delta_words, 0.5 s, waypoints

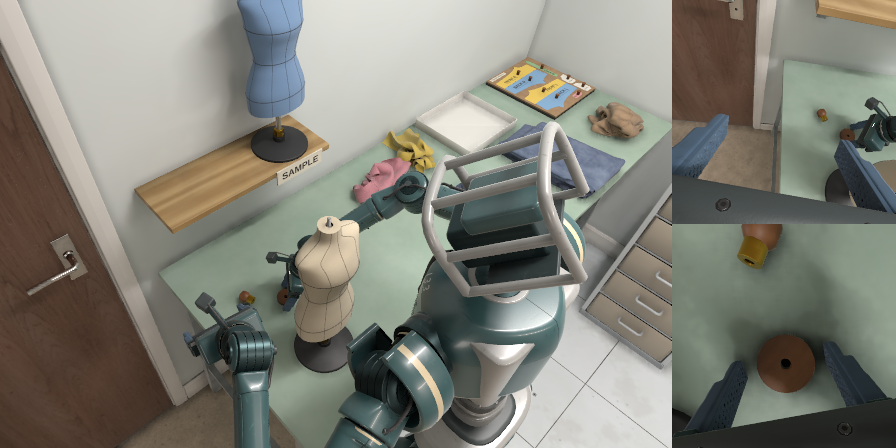R -96 1184 812, -33 94 -4, -12 0 99, 73. L -197 838 505, -44 65 62, 82 0 58, 100. Base. Camera 1201, 3 74 68, 100 -4 0

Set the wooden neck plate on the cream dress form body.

R right 1 tipaway 0 close 27 L right 0 B500500500
